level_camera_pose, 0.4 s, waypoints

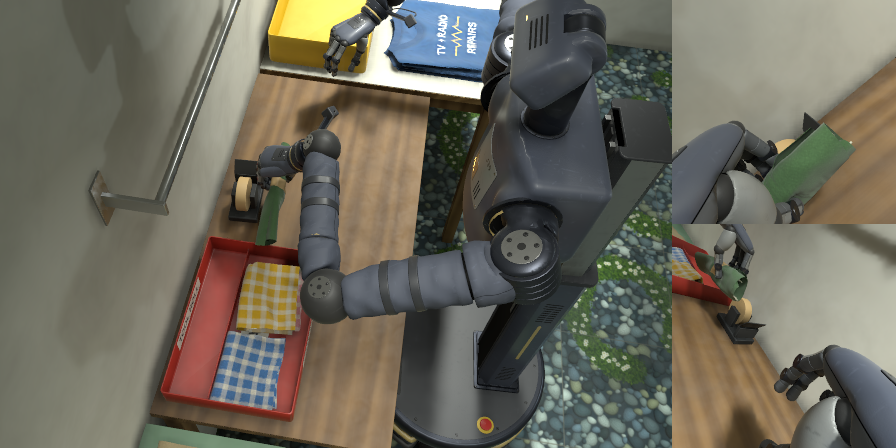R 54 1158 1218, -23 93 -27, -78 -34 -52, 46, tips 15 16 124, 24 78 126, 6 78 125, -10 40 66, -21 39 59. L -86 1170 885, 1 99 12, 94 3 -33, 14, tips 16 -32 124, 21 -60 125, 4 -62 125, -12 -57 122, -28 -59 109. Base. Camera 2099, 3 84 54, 100 -3 0
R513790555477593473422466448046t500500500i500500500m500500500r500500500l500500500 L479792471501599512594503467014t500500500i500500500m500500500r500500500l500500500 B500500500

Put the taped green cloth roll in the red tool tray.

Rr500500499 L464792435495599512596508475000t500492498i500505499r500501500l500501500
